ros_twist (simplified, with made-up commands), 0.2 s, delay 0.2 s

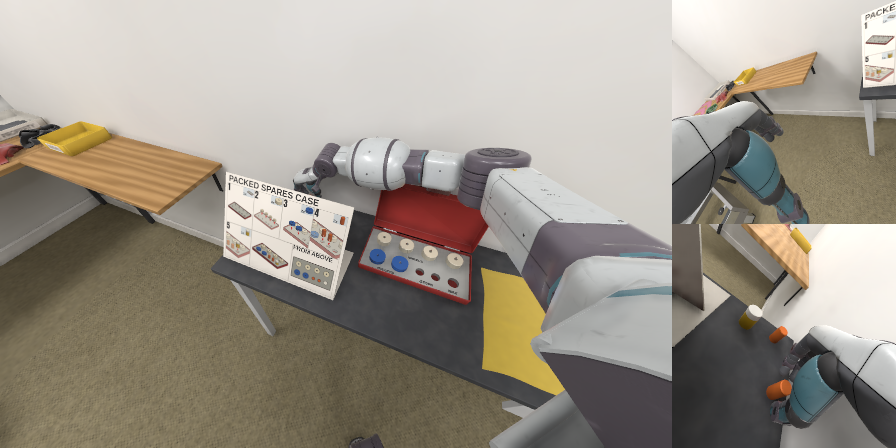R 877 -203 851, 12 -15 -98, 80 60 0, 45, tips 22 25 153, 29 90 155, 6 90 155. L 421 550 1114, 0 0 -100, -100 0 0, 119, tips 21 13 152, 30 -130 154, 6 -130 154. Base. Head -22 48. Camera 163 -30 1486, 62 -25 -74, -38 -93 0

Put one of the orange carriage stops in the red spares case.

right_twist: {linear: {x: 0.000, y: 0.003, z: -0.008}, angular: {x: 0.00, y: 0.00, z: 0.00}}
right_gripper: {position: 0.043}
right_thumb: {thumb_x: -0.005, thumb_y: -0.008, thumb_z: 0.002}
right_index: {index_x: 0.005, index_y: 0.010, index_z: 0.002}
right_middle: {middle_x: 0.000, middle_y: 0.000, middle_z: 0.000}
left_twist: {linear: {x: 0.000, y: 0.000, z: 0.000}, angular: {x: 0.00, y: 0.00, z: 0.00}}
left_gripper: {position: 0.119}
left_thumb: {thumb_x: 0.000, thumb_y: 0.000, thumb_z: 0.000}
left_index: {index_x: 0.000, index_y: 0.000, index_z: 0.000}
left_middle: {middle_x: 0.000, middle_y: 0.000, middle_z: 0.000}
cmd_vel: {linear: {x: 0.000, y: 0.000}, angular: {z: 0.00}}
head: {pan: 0.00, tilt: 0.00}
